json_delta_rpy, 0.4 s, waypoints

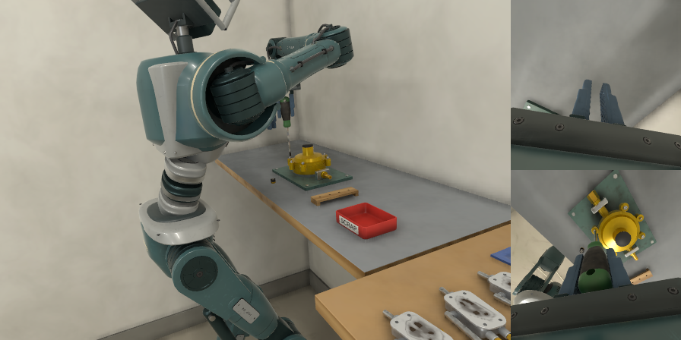R 374 131 215, 1 -2 -100, 86 -52 2, 32. L 463 401 130, 0 0 -100, 96 27 0, 15. Base. Camera -234 -866 380, 41 87 -29, 88 -45 -11

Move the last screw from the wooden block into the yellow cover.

{"right": {"position": {"x": 0.4, "y": -0.8, "z": -5.0}, "rotation": {"roll": -0.6, "pitch": 0.2, "yaw": 0.0}, "grip": 0.00}, "base": {"forward": -0.1, "left": 0.0, "turn_left": 0.0}}
